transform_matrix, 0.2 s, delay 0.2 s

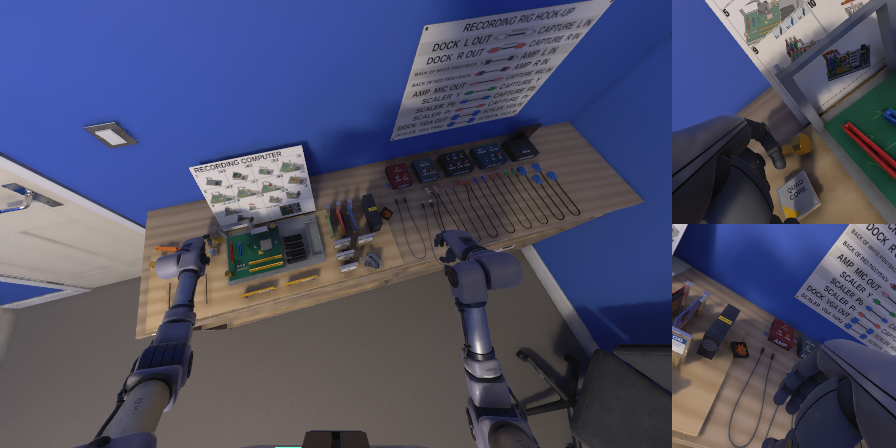R 433 -331 247, 0 0 -100, 100 2 0, 32, tips 15 23 124, 23 70 125, 5 70 126, -13 70 122, -33 70 109. L 491 525 34, -1 0 -100, -97 -25 1, 29, tips 15 -16 108, 24 -77 109, 5 -43 75, -11 -40 66, -27 -37 60. Base. Head 0 66. Camera 220 0 926, 41 0 -91, 0 -100 0
right matrix: -0.017 1.000 0.003 0.433 1.000 0.017 -0.002 -0.331 -0.002 0.003 -1.000 0.247; gripper: 0.032; thumb: 0.015 0.023 0.124; index: 0.023 0.070 0.125; middle: 0.005 0.070 0.126; ring: -0.013 0.070 0.122; little: -0.033 0.070 0.109
left matrix: 0.250 -0.968 -0.007 0.491 -0.968 -0.250 -0.003 0.525 0.001 0.008 -1.000 0.034; gripper: 0.029; thumb: 0.015 -0.016 0.108; index: 0.024 -0.077 0.109; middle: 0.005 -0.043 0.075; ring: -0.011 -0.040 0.066; little: -0.027 -0.037 0.060
base: 0.000 0.000 0.000
head: 0.002 1.148

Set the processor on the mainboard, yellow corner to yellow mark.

right matrix: -0.017 1.000 0.003 0.432 1.000 0.017 -0.002 -0.331 -0.002 0.003 -1.000 0.247; middle: 0.005 0.071 0.125
left matrix: 0.248 -0.969 -0.005 0.492 -0.969 -0.248 -0.001 0.524 0.000 0.005 -1.000 0.020; index: 0.023 -0.077 0.109; middle: 0.005 -0.043 0.074; ring: -0.012 -0.040 0.066; little: -0.027 -0.038 0.059
